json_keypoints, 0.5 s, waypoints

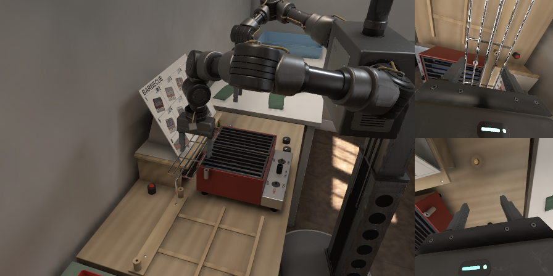R 449 -351 192, 0 0 -100, -21 -98 0, 70. L 570 209 252, 0 0 -100, 98 -21 0, 79. Base. Camera 446 1085 859, 8 -84 -53, -99 -11 2
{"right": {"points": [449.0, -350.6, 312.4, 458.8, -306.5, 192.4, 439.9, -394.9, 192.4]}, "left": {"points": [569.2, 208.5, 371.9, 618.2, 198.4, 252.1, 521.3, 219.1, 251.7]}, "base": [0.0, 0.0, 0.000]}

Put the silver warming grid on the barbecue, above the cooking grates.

{"right": {"points": [448.8, -350.9, 312.0, 458.8, -306.7, 192.0, 439.9, -395.2, 192.0]}, "left": {"points": [512.7, 26.8, 360.6, 555.8, 17.1, 240.6, 469.7, 35.9, 240.5]}, "base": [-0.1, 0.0, 0.000]}
